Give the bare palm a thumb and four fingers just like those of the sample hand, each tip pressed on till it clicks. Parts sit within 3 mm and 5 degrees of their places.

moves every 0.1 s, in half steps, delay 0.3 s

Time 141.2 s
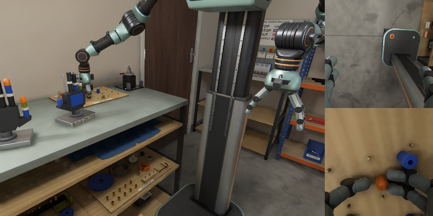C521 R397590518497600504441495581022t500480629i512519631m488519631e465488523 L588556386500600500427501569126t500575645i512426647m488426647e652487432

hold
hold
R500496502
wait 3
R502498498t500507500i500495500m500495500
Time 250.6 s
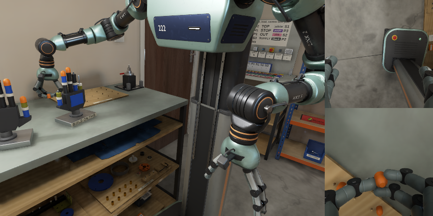C521 R369576474490599503402491482001t500488629i512515632m488499628e439497513 L548590344500600500438501579126t500575645i512426647m488426647e617520381

R502494499t500513490i500479486m500503503 L502496499
R502484499e500488500 L502486499e500486500
R502468499t500510493i500481488m500506505e502472499 L502470499e498470501
R502454499t500509493i500482488m500507505e500456500 L502456499e500458500
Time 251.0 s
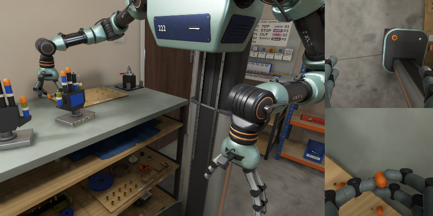C521 R369576474490599503402491482001t500488629i512515632m488499628e439497514 L548589344500600500438501579126t500575645i512426647m488426647e618520380

R502444499e496442505 L502446499e504454495
R502446499e496442505 L502448499e506454494
R503452498e498452501 L502454499e502456496
R503458501e500460500 L502460499e498458501
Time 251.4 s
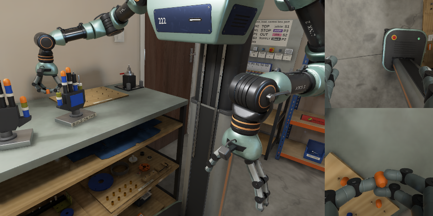C521 R369568474490599503402491482002t500488629i512515632m488499629e439488514 L548581344500600500438501579126t500575645i512426647m488426647e618513380

R502456499e500458500 L502458499e498456501
R502456499e500458500 L502458499e500456500
R502456499t500510493i500481487e500458500 L502458499e500458500
R502456499e500460500 L502458499e500458500
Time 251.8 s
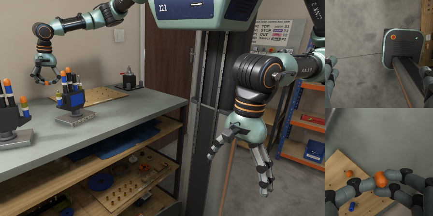C521 R369558474490599503402491482002t500488629i512515632m488499629e439478514 L548571344500600500438500579126t500575645i512426647m488426647e618503380

R502462499e503466498 L502464499e498460504
R502474499e506482494 L502476499e495466508
hold
hold
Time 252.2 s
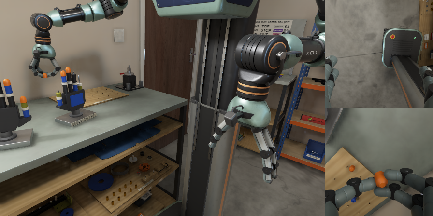C521 R369550474490599503402491482002t500488629i512515632m488500629e439470514 L548563344500600500438500579126t500575645i512426647m488426647e618495380

hold
hold
hold
R517484475500510500500
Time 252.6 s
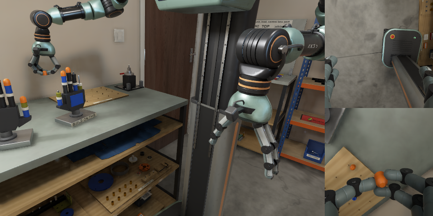C521 R369549474490599503402491482002t500488629i512515632m488500629e440469513 L548562344500600500438501579126t500575645i512426647m488426647e617493381

R533472448498518501500
R545462426498526501500
R553456419497532499500
R556454420497538499500
R558456427497538499500t500511492i500480486
